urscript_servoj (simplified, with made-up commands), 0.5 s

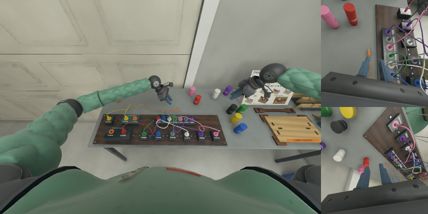R joints 58 87 -71 125 89 -62 -24, 584 -448 301, 17 30 -94, -86 51 0, 27. L joints 52 31 -74 103 80 -64 140, 661 -78 152, -13 -56 -82, -98 22 0, 27. Torso joints 865. Base. Head 0 54. Camera 135 -5 814, 58 0 -81, 0 -100 0
right: servoj([1.0075, 1.5188, -1.2324, 2.1765, 1.5567, -1.0769, -0.4198])
right: rq_move(192)
left: servoj([0.9145, 0.5416, -1.2967, 1.8056, 1.3890, -1.1118, 2.4428])
left: rq_move(193)
set_torso([0.865])
set_base([0.000, 0.000, 0.0000])
set_head([0.0020, 0.9437])

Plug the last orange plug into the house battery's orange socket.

right: servoj([1.0081, 1.5186, -1.2319, 2.1761, 1.5577, -1.0781, -0.4200])
left: servoj([0.7572, 0.5253, -1.2563, 1.7125, 1.3242, -0.8707, 2.4531])
set_base([0.000, 0.000, 0.0002])
set_head([0.0006, 0.9422])
